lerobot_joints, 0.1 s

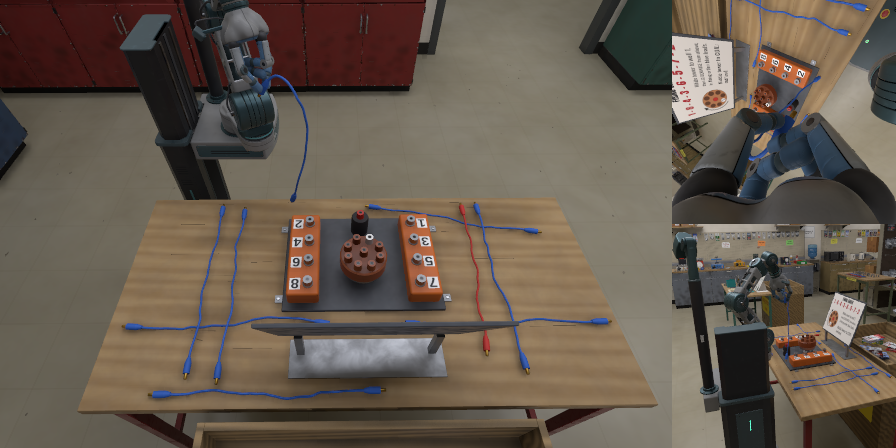R joints 61 2 -41 95 15 100 -141, 215 -309 483, 24 -37 -90, 47 85 -23, 10, tips 0 -12 158, -15 0 130, 0 17 157, 23 0 97. Torso joints 571. Base. Camera 395 -1141 990, 0 62 -78, 100 0 0
{"j1.pos": 60.7, "j2.pos": 2.3, "j3.pos": -40.8, "j4.pos": 95.4, "j5.pos": 15.2, "j6.pos": 99.7, "j7.pos": -141.3, "grip.pos": 6, "thumb_x.pos": 0.0, "thumb_y.pos": -12.0, "thumb_z.pos": 157.9, "index_x.pos": -14.8, "index_y.pos": 0.0, "index_z.pos": 129.7, "middle_x.pos": 0.0, "middle_y.pos": 16.6, "middle_z.pos": 157.1, "ring_x.pos": 22.7, "ring_y.pos": 0.0, "ring_z.pos": 97.1, "t1.pos": 570.6, "forward.pos": 0.0, "left.pos": 0.0, "turn_left.pos": 0.0}

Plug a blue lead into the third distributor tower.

{"j1.pos": 59.3, "j2.pos": -1.6, "j3.pos": -39.2, "j4.pos": 92.2, "j5.pos": 18.3, "j6.pos": 96.9, "j7.pos": -140.2, "grip.pos": 0, "thumb_x.pos": 0.0, "thumb_y.pos": 2.4, "thumb_z.pos": 150.5, "index_x.pos": -17.2, "index_y.pos": 0.0, "index_z.pos": 127.1, "middle_x.pos": 0.0, "middle_y.pos": -2.1, "middle_z.pos": 147.4, "ring_x.pos": 23.5, "ring_y.pos": 0.0, "ring_z.pos": 99.4, "t1.pos": 570.6, "forward.pos": -0.1, "left.pos": 0.0, "turn_left.pos": 0.0}
